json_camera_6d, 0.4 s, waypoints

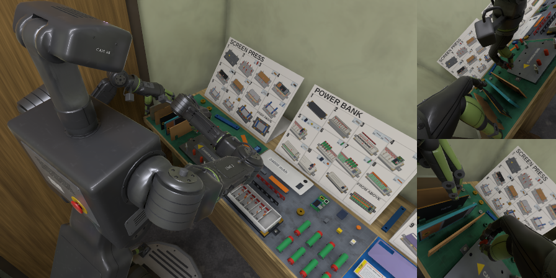R -47 -47 1145, -1 69 72, 52 -62 59, 3, tips 15 37 124, 24 56 125, 6 53 125, -9 41 57, -22 41 52. L -196 -126 1153, 12 62 78, -94 33 -12, 96, tips 15 12 123, 23 -106 124, 6 -106 125, -10 -40 66, -21 -39 60. Base. Camera 862, 1 -70 -72
{"right": {"position": [-0.047, -0.047, 1.145], "rotation": [-0.854, -0.381, 0.354, 0.520, -0.615, 0.593], "gripper": 0.003, "thumb": [0.015, 0.037, 0.124], "index": [0.024, 0.056, 0.125], "middle": [0.006, 0.053, 0.125], "ring": [-0.009, 0.041, 0.057], "little": [-0.022, 0.041, 0.052]}, "left": {"position": [-0.196, -0.126, 1.153], "rotation": [0.324, 0.716, -0.618, -0.939, 0.325, -0.116], "gripper": 0.096, "thumb": [0.015, 0.012, 0.123], "index": [0.023, -0.106, 0.124], "middle": [0.006, -0.106, 0.125], "ring": [-0.010, -0.040, 0.066], "little": [-0.021, -0.039, 0.060]}, "base": [0.000, 0.000, 0.000]}

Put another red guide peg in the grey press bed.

{"right": {"position": [-0.060, -0.019, 1.147], "rotation": [-0.854, -0.378, 0.357, 0.520, -0.610, 0.598], "gripper": 0.000, "thumb": [0.015, 0.044, 0.122], "index": [0.022, 0.051, 0.123], "middle": [0.006, 0.050, 0.123], "ring": [-0.010, 0.043, 0.056], "little": [-0.021, 0.042, 0.051]}, "left": {"position": [-0.196, -0.126, 1.154], "rotation": [0.325, 0.716, -0.618, -0.939, 0.325, -0.116], "gripper": 0.096, "thumb": [0.015, 0.012, 0.123], "index": [0.023, -0.106, 0.124], "middle": [0.006, -0.106, 0.125], "ring": [-0.010, -0.040, 0.066], "little": [-0.021, -0.039, 0.060]}, "base": [0.000, 0.000, 0.000]}
